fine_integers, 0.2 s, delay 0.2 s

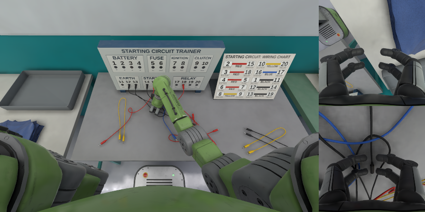R 506 17 834, -6 11 -99, -89 45 11, 17, tips 18 -17 131, 18 16 130, -18 16 131, -18 -17 130. L 252 643 976, 6 -4 -100, 45 89 -1, 33, tips 19 25 131, 18 -24 131, -18 -24 131, -18 24 131. Base. Head 0 60. Camera 100 3 1593, 50 0 -87, 0 -100 0
50634,1710,83360,-16340,26686,2000,1709,1833,-1686,13068,1842,1623,13036,-1842,1614,13052,-1842,-1698,13026,25186,64339,97598,7112,29859,-347,3315,1875,2478,13083,1842,-2437,13080,-1842,-2426,13065,-1842,2424,13064,0,0,0,9,10472

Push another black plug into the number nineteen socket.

50454,1774,81497,-16121,26211,661,1337,1833,-1526,13063,1842,1545,13038,-1842,1450,13047,-1842,-1563,13032,25167,64329,97615,7112,29856,-347,3287,1876,2475,13083,1842,-2393,13072,-1842,-2399,13053,-1842,2377,13100,-4,5,1,14,10468
